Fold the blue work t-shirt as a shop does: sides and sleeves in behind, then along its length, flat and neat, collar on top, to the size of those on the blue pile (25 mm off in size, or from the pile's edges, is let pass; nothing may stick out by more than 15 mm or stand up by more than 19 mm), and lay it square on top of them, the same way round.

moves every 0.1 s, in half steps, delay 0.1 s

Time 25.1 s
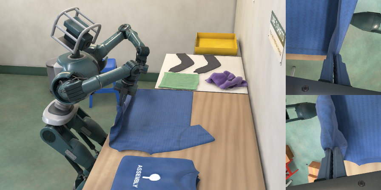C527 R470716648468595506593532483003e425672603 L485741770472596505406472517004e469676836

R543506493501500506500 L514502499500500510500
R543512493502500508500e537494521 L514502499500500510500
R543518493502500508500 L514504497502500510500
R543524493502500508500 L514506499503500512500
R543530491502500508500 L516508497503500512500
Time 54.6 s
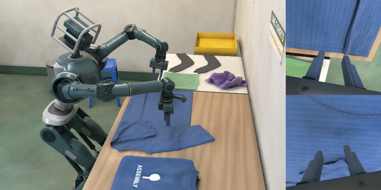C527 R528740642500600500514500401041e455682621 L518735765483599503403483518035e479672821

R501480494500476500500
R499486496500480498500
R500494498500488500500
hold
hold
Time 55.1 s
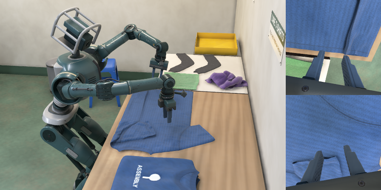C527 R528735641500600500534500406041e455681621 L518735765483599503403483518035e479672821

hold
B501500501
B507498510
B518495527
B530492545
B539490558
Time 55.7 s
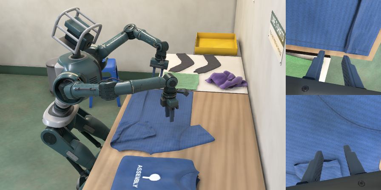C527 R533735644500600500537500407041e462681622 L520735768483599502403483515035e479672823

B544489563
B541489560
B534491550
B523494534
R498498498500500498500 L498498500 B510497516
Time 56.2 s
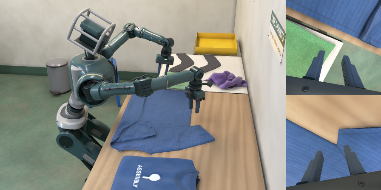C527 R567736666499600500555501417041e501681629 L529735784483599499402483494035e477673830

hold
hold
hold
hold
hold
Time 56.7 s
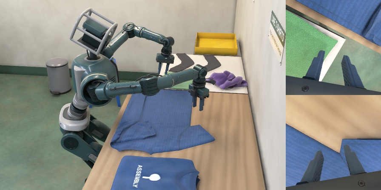C527 R571735669500600500558500418041e506681631 L529735787483599498402483492035e477672831

hold
R502500491500496500500 L507500494500502498500
R502500483500492500497 L513500487500504498500
R503500477500488500500 L518500480500504498500
R505502474500486500500 L520500479499504496500
R505502474500486500500 L522502479501506496500
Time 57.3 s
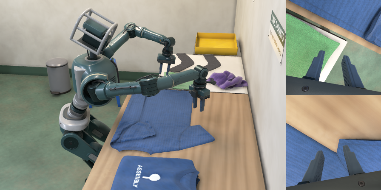C527 R571735667500600500562500421038e506681630 L532735785484599498402484493035e479672829

R506500472500484500500 L525502476501508496500
R507500468500484498500 L529502473499508496500
R507502466500482498500 L531502473499506494500
R505504466500480500500 L531502473499508494500
R506504464500480500500 L534502470501508494500
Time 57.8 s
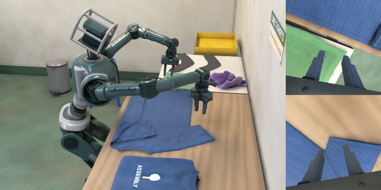C527 R573736659501600500572500431038e505683627 L539736778488599499401488499035e484673823

R508504461500480500500 L536504470501508494500
R508504461500478500500 L538504469499508494500
R508506461500478500500 L541506471499508494500
R508508463500478500497 L541506471500510492500
R508508461500478498497 L540508469500510492500
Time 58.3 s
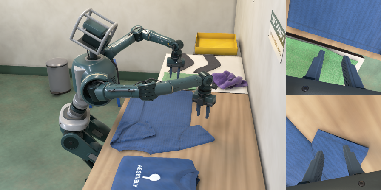C527 R575737649500600500584500446038e504685624 L548737771493600500400493507035e491674815

R508506461500478498500 L542506468498508492500
R508508463500478500500 L543508470499508494500
R508510463498478500500 L543510472501508494500
R510514463498480500500 L545514472501506496500
R510518461500484500500 L547520471500504498500
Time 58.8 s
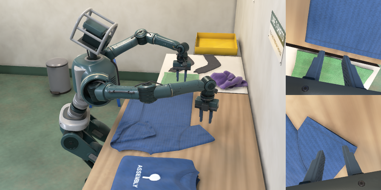C527 R577739639500600500593500464035e504687623 L559739763499600500401499515035e497677805

R510526463500486500500 L547530471500504498500
R509532465500486498500 L544538476
R507534474500486498500 L533542483
R504536483500488500500 L522544489500500500500
R504538491500492500500 L511542495
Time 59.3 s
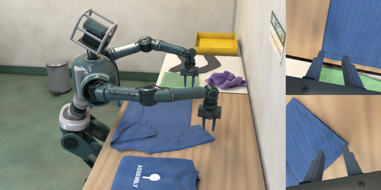C527 R579746630500600500597500478035e504691623 L570747756500600500402500518035e503685792

R501542496500496500500 L506542499
R500544498 L502540500
R500542500 L500538500e502510498
R502526500 L500522500e502504498
R500510500
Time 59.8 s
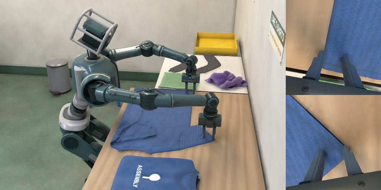C527 R580757629500600500598500481035e505696623 L572757756500600500402500518035e505691789

hold
hold
L500502500
hold
hold
R500506498500500500497 L500504500500500500497
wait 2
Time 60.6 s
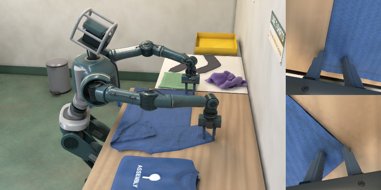C527 R580757629500600500598500481033e505696623 L571758756500600500402500518032e505691789

R500504500500500502497
hold
hold
L500504500500500500496
R498506500498500500497
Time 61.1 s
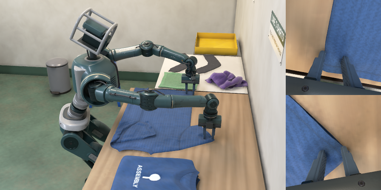C527 R580757629500600501598500482030e505696623 L571758756500600500402500518032e505691789

L500502500500502500496
hold
hold
R500504500500500500497 L502504500500500500496
R498504500500500500496
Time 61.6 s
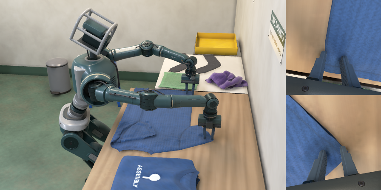C527 R580757629500600500598500482024e505696622 L571758756500600500402500519024e505691790

L500504500
hold
R500504498500500502500
R500506498500500502497 L500502500500500500496
R498506500500500500506
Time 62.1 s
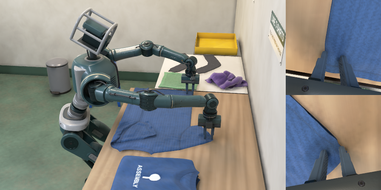C527 R579757629500600500598500482021e505696622 L571758756500600500402500519020e505691790

R498504500500500500500
hold
hold
R498504500500500502497 L500504500500500500496
R498506500500500502496
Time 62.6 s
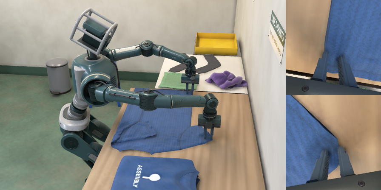C527 R579757629500600500598500482017e504696622 L571758756500600500402500519016e505691790

hold
hold
R500504498500500500496 L500504500500500500495
hold
hold
R498504498498500500496 L500502500500500500496
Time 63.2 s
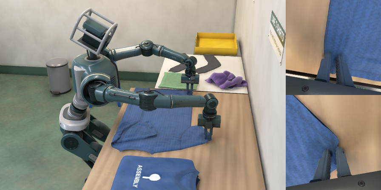C527 R579757629500600500598500482012e504696622 L571758756500600500402500519012e505691790

hold
hold
R500506500500500502495 L500504502500500500494
hold
hold
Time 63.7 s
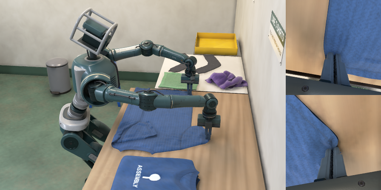C527 R579757629500600500598500482002e504696621 L570758756500600500402500519002e505691790

hold
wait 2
R500496500500500498500 L500496500500498498500
R498486500 L500490500
R496474499499502496500 L498482502499500496500
R494466501499502494500e488476484 L496478501499500494500
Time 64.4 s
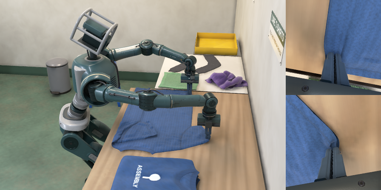C527 R579755629501600500598499482002e504695621 L570757756501600500402501518002e504690791

R492462502499500494500e484472483 L496478501499500494500
R490462502499500494500 L496482501499500494500
R486464503499500494500 L494486501498500492500
R484468501499500496500 L492486502498500492500
R484472503499500496500 L492488502498500492500
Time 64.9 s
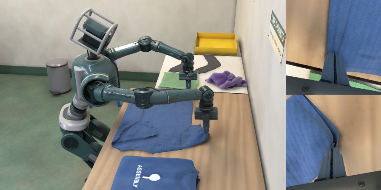C527 R576746630507600498598493482002e499690616 L569752756507600498402507518002e502685796

R486478503 L492494502
R490488502500500498500 L496496501499500496500
hold
R500500500
hold
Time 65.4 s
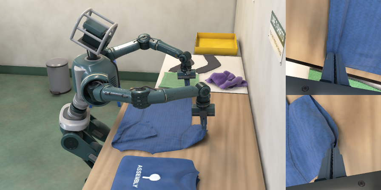C527 R574742630508600498598491482002e496688612 L568751756511599498402511518002e501683800

hold
L502502500501500504500
L506506499501500506500
L508510498502500508500
L510512498502500508500
L508514498502500510500
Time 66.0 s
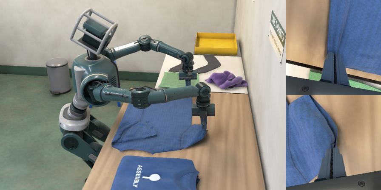C527 R574742630508600498598491482002e496688612 L569752756506600499402506518002e502685797

L508516498502500508500
L508516498501500506500
L506516499501500504534
L504510499
hold
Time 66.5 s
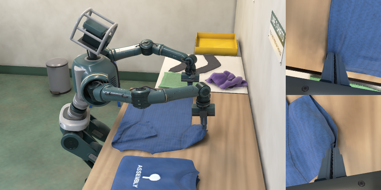C527 R574742630508600498598491482002e496688612 L571756756500600500402500518002e504689791

hold
hold
hold
hold
hold
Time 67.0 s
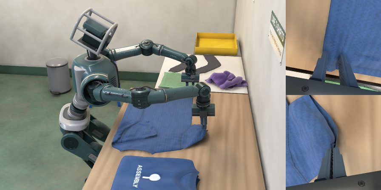C527 R574742630508600498598491482002e496688612 L571756756500600500402500518026e505690790

hold
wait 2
L496496501
L492492502
L490492502
L492496502
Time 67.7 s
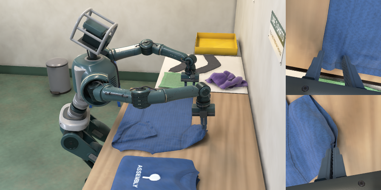C527 R574742630508600498598491482002e496688612 L570755756500600500402500518036e504689792

hold
hold
hold
L500504498
L500510498
L500514500
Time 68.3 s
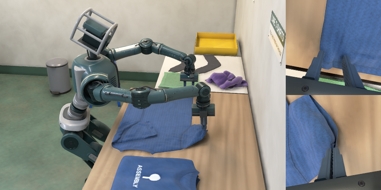C527 R574742630508600498598491482002e496688612 L569755756500600500402500518036e504688793

L502516502
L502514500
L500512500
L500506500
hold
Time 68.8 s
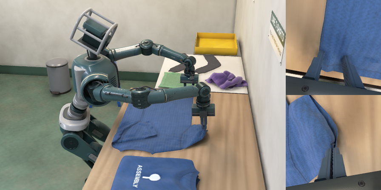C527 R574742630508600498598491482002e496688612 L570758756500600500402500518036e504690792

L500504500500500500496
hold
hold
hold
L500504500500500500495
hold
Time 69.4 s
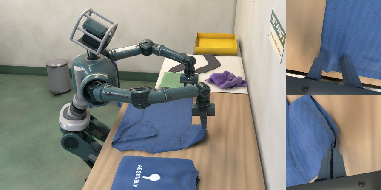C527 R574742630508600498598491482002e496688612 L569758756500600500402500518032e504690792

hold
hold
L500504500500500500496
hold
L500504500500500500496
hold
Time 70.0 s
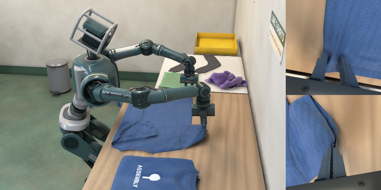C527 R574742630508600498598491482002e496688612 L569758756500600500402500518023e504690792

L502504500500500500496
hold
hold
hold
L500504500500500500495
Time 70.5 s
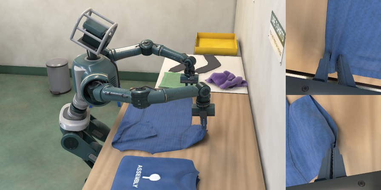C527 R574742630508600498598491482002e496688612 L569758756500600500402500518016e504690792

hold
hold
hold
L500504500500500500496
hold
hold
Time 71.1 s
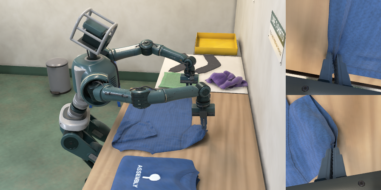C527 R574742630508600498598491482002e496688612 L569758756500600500402500518006e504690792

hold
L500504500500500500495
hold
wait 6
R496490501500500498500 L500498500500500498500
R490480502 L498492500499500496500
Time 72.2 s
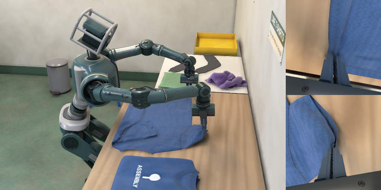C527 R574742630508600498598491482002e496688612 L569758756500600500402500518004e504690792

R484472503499500496500 L498486500499500494500
R480470504 L496482501499500494500
R479468505499500496500 L496480501499500494500
R477468505499500496500 L497480503498500492500
R473468506499500496500 L496482501498500490500
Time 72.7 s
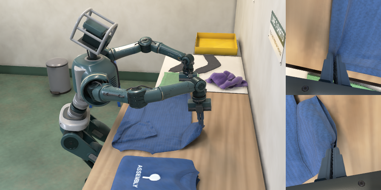C527 R569735631512599497598488482002e492685609 L569754756505600499402506518004e503687796

R471468506499500494500 L494480501500500490500
R467468507499500494500 L492480502500500490500
R465468508498500492500 L489482505497500488500e485472526
R463470508498500492500 L487484505497500486500
R459470509500500492500 L484484503497500486500
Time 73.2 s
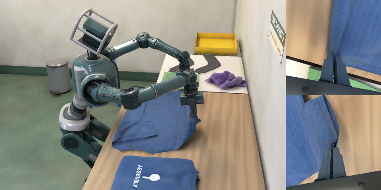C527 R561726633518598496597482482002e485683603 L567750757515599497403516518004e499681802

R457474509500500492500 L484486503497500488500
R457476507498500492500 L484486503497500488500
R457480507499500494500 L485488505497500486500
R459484509499500494500 L484490503497500486500
R459488509499500494500 L486492503497500488500
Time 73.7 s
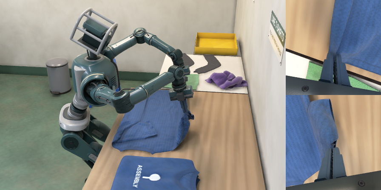C527 R550720635525597496595475482002e476684597 L563746758527596495405527517004e494676810

R459488509498500492500 L484492501497500488500
R460490507498500492500e470504486 L484494503499500488500
R462492506499500494500 L484494503497500488500
R465494508499500496500 L486496503498500490500
R469496507499500496500 L488496503498500492500
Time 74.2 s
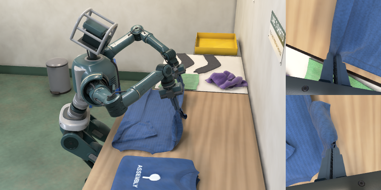C527 R539718637531595495593469483002e468686593 L559744758537593493409537517004e490673816

R473498506499500496500 L490498502498500492500
R477498505499500496500 L490498502499500494500
R486498503 L494500501499500496500
hold
R500502500
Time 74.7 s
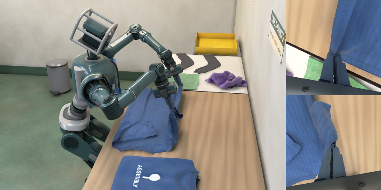C527 R534717638534594494592466483002e464688591 L556744759542591492411542516004e487672819

L500500500
hold
R502500500 B499500500
R504500501 L502500502 B498500499
R509498504 L505500505 B497501498
R513498505 L510500506 B496501497
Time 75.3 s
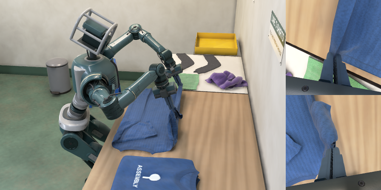C527 R534717638533594494592466483002e464688591 L556744759541591492411542517004e487672819

R518500506500498498500 L512500508500498500500 B494501496
R520500506 L512498508 B493501495
R524500507500498500500 L514498507502498498500 B491502494
R528500508500496500500 L517500511500496498500 B490502493
R531500510 L519502512500496500500 B489503493
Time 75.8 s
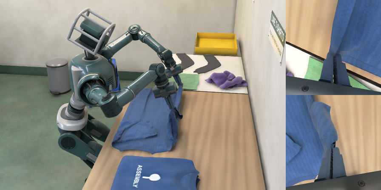C527 R534717638533594494592466482002e462686593 L557744759542591492411542517004e486672818

R535498511500496498500 L519500514500496500500 B488503492
R537498512500496500500 L522500516 B486503491
R539500512500496500500 L524500517500496500500 B485502490
R542500513e529480520 L524498515500496500500 B485503490
R546500514500496498500 L526500515500496498500 B485503490
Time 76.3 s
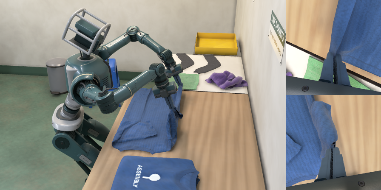C527 R534717638533594494592466483002e459683596 L556744759541591492411542516004e483674816

R547498516500494498500 L527500519500494498500 B484503489
R546500514500494500500 L529500518 B483503489
R546500514502496500500 L529498518500496500500 B483504489
R549500516502496500500 L529500520500494500500e505502493 B483504489
R549500516500496500500 L527500521e506500490 B483504488
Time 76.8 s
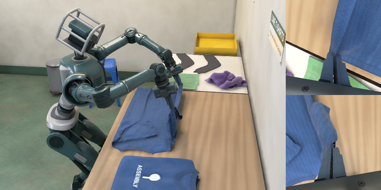C527 R534717639533594494592466483002e454679601 L557744759542591492411542516004e480676814

R546500514500494498500 L526500517500496500500 B483503488
R546500514 L527500519500496500500 B483503489
R546500514500496498500 L527500519500494498500 B484503490
R542498515500496500500 L526498517 B485503490
R542500513500496500500 L526502517500496500500 B485503490
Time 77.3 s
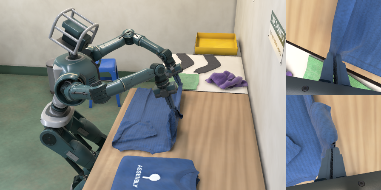C527 R534717639534594494592466483002e450678608 L556744760542590492411543516004e476678811

R539500512500496500500 L524502515500496500500 B486503490
R537502510500496498500 L521500514500496500500 B487503491
R533500511500496498500 L519498512500496500500 B488503492
R531500510 L519500512 B489502493
R527500511500498500500 L517500511500498498500 B490502493
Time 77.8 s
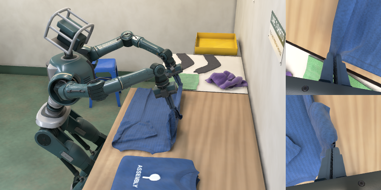C527 R534717639534594494592466483002e447678615 L556744760541591492411542516004e473680808

R524500507500498500500 L514500509 B491502494
R520500506500498500500 L512500508502498500500 B493501495
R515500505 L508500507500498500500 B495501497
R511502502500498500500 L507500505500498500500 B496501498
R507500503 B497501498
